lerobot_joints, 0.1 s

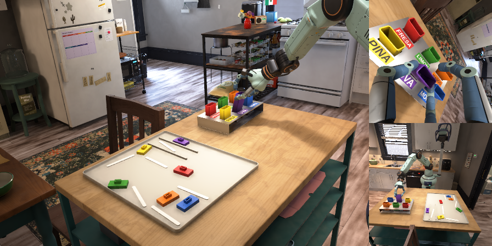R joints 30 47 83 93 30 -48, 693 -265 132, 78 10 -62, 35 -89 30, 50, tips 0 -36 146, 23 13 144, -31 18 147. Torso joints 306. Base. Camera -38 828 574, 64 -65 -40, -73 -68 -6
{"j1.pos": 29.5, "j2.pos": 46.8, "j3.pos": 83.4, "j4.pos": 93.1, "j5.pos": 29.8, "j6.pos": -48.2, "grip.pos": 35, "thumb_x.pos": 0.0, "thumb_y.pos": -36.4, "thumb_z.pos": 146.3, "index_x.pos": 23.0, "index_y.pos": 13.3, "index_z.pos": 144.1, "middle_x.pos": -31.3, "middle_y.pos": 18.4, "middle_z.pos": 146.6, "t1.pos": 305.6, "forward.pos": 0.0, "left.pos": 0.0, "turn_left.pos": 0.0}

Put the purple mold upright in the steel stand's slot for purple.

{"j1.pos": 29.2, "j2.pos": 47.4, "j3.pos": 82.9, "j4.pos": 93.0, "j5.pos": 29.9, "j6.pos": -48.3, "grip.pos": 25, "thumb_x.pos": 0.0, "thumb_y.pos": -29.7, "thumb_z.pos": 144.5, "index_x.pos": 23.4, "index_y.pos": 13.0, "index_z.pos": 143.9, "middle_x.pos": -24.6, "middle_y.pos": 9.1, "middle_z.pos": 143.8, "t1.pos": 305.6, "forward.pos": -0.1, "left.pos": 0.1, "turn_left.pos": 0.0}
